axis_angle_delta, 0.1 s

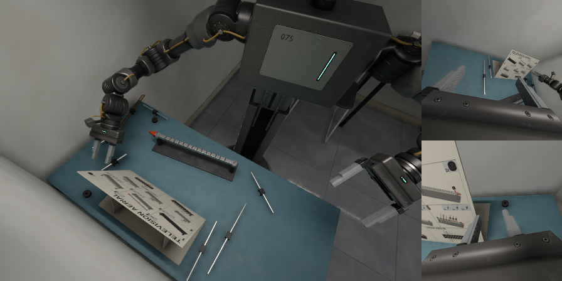R 510 -579 154, 79 1 -62, 1 -100 0, 46. L 495 188 415, 60 -56 -57, -42 -83 38, 110. Base. Camera 745 -114 861, -55 -12 -83, -32 95 8

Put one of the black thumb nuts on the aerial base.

right position: 5.4 -1.9 -1.0; rotation: -0.84 -0.18 0.51 0.2
left position: 0.0 0.0 0.0; rotation: -0.61 0.04 -0.79 0.1
